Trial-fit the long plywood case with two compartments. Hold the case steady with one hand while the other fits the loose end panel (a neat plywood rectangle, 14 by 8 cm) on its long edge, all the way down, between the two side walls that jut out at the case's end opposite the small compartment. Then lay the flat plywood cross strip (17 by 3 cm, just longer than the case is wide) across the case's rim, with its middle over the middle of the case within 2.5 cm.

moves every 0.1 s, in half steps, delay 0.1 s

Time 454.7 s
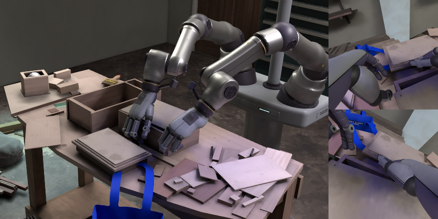C525 R499694602529596500426523437000t571605588i527598625m506603633r484597627 L514686572472593524566501575034t516474637i525423637m506423637r489461607

Lr500499503
Lr500499504
Lr500500502
Lr500499503
Lr500498504
hold
Lr500498504
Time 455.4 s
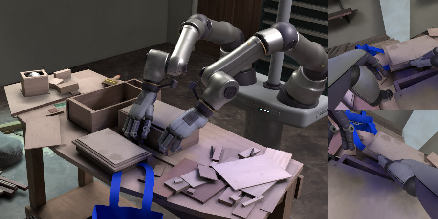C525 R499694602529596500426523437000t571605588i527598625m505603633r484597627 L514686572472593524566501575034t516474637i525423637m505423637r489459614

Lr500498503
Lr500498503
Lr500498503
Lr500498503
Lr500498503
Lr500498503
Lr500498503
Lr500498503
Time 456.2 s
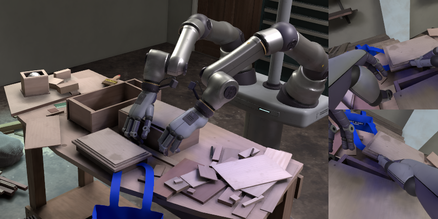C525 R499694602529596500426523437000t571605588i527598625m506603633r484597627 L514686572472593524566501575034t516474637i525423637m505423637r488453623

L500502500502500499500r500499501
L500512500503500501500r500499501
L501522502503500503500r500499501
L501528502
L500528500502500504500r500499501
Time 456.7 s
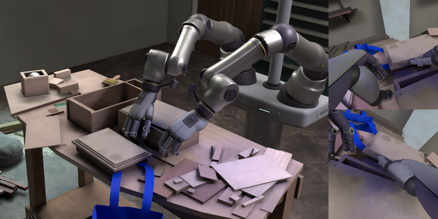C525 R499694602529596500426523437000t571605588i527598625m505603633r484597627 L514689572471592526566500575034t516474637i525423637m506423637r488451625

L502524499r500499501
L502518499
L498512501
L498508501
